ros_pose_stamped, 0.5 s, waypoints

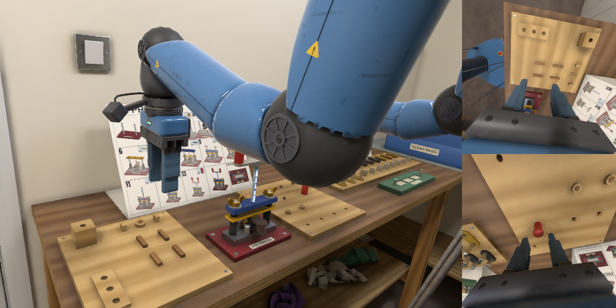R 547 -304 879, 26 -1 -97, 5 100 0, 38. L 482 215 984, 0 0 -100, 100 -3 0, 47. Base. Camera 2 450 1204, 74 -60 -30, -61 -79 7
right_pose: {position: {x: 0.5475, y: -0.3038, z: 0.8792}, orientation: {x: 0.024, y: 0.991, z: -0.002, w: 0.132}}
right_gripper: {position: 0.0380}
left_pose: {position: {x: 0.4819, y: 0.2154, z: 0.9841}, orientation: {x: -0.717, y: -0.698, z: 0.003, w: 0.000}}
left_gripper: {position: 0.0472}
base: {forward: 0.0000, left: 0.0000, turn_left: 0.000}

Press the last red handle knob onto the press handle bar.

right_pose: {position: {x: 0.5485, y: -0.3028, z: 0.8401}, orientation: {x: 0.024, y: 0.991, z: -0.005, w: 0.131}}
right_gripper: {position: 0.0000}
left_pose: {position: {x: 0.4819, y: 0.2152, z: 0.9841}, orientation: {x: -0.714, y: -0.700, z: 0.000, w: -0.001}}
base: {forward: 0.0001, left: 0.0000, turn_left: 0.000}
